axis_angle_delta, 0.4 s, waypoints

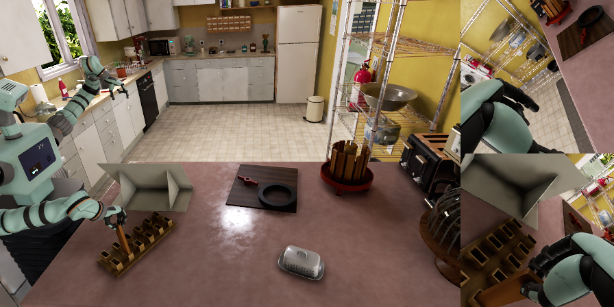R 571 -297 180, -1 0 -100, 47 88 0, 6, tips 13 30 103, 20 48 105, 5 49 104. L 358 351 455, 0 1 -100, -96 -29 0, 39, tips 13 -4 105, 13 -75 105, 5 -36 62. Base. Camera 1082 -982 879, -10 86 -50, 99 9 -5

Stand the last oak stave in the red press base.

right position: -0.4 -4.6 13.6; rotation: 0.01 -0.01 -1.00 21.8; gripper: 0.0; thumb: 0.2 1.5 -0.6; index: -0.2 -0.8 -0.4; middle: 0.0 -0.7 -0.3
left position: 0.0 0.0 0.0; rotation: 0.99 -0.13 -0.03 0.1; thumb: 0.0 0.0 0.0; index: 0.0 0.0 0.0; middle: 0.0 0.0 0.0
base: 0.0 0.0 0.0
